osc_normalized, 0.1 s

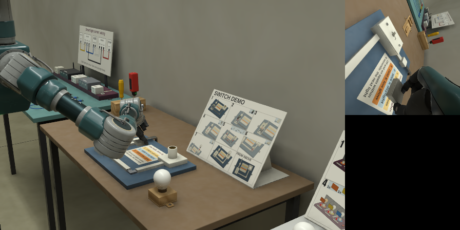R 526 -50 88, 49 -7 -87, 13 99 -1, 10, tips 15 28 124, 15 62 126, 7 45 63, -10 43 56, -22 42 51. Base. Camera -191 -1410 688, 51 81 -31, 85 -53 -1

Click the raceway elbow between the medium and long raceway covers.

[-0.039, -0.035, -0.024, 0.000, 0.001, 0.021, 1.00, 0.000, 0.000, 0.000, 0.000, 0.000, 0.000, 0.000, 0.000, 0.000, 0.000, 0.000, 0.000, 0.000, 0.000, 0.000, 0.000, 0.000, 0.000]
